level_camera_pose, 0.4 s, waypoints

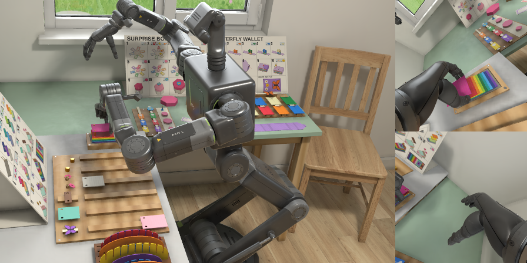R -309 806 1929, 0 100 0, -94 0 -33, 96, tips 15 -12 123, 21 106 124, 4 106 125, -13 107 122, -28 104 102. L -238 993 1699, 0 100 1, 27 1 -96, 52, tips 15 -13 124, 23 -80 125, 6 -80 125, -10 -43 55, -22 -42 51. Base. Camera 1060, 5 50 86, 99 -10 0
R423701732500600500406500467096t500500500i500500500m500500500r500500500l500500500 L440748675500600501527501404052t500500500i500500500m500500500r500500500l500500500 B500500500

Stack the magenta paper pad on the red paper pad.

L441750675499600501527501404037t502472494i499514498m500514497
